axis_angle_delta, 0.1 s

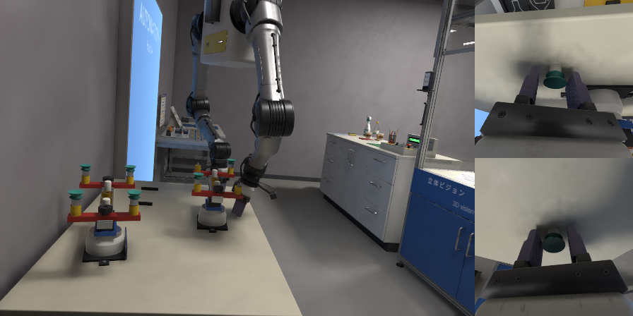R -20 -102 22, 0 0 -100, 34 -94 0, 41. L 6 159 27, 21 -15 -97, 57 82 0, 44. Base. Camera 599 1258 439, -45 -87 -18, -89 44 10

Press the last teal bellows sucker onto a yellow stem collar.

right position: 0.0 0.0 0.0; gripper: 0.5
left position: 0.0 0.0 0.0; rotation: 0.63 0.23 -0.74 0.1; gripper: 0.9
base: 0.0 0.0 0.0
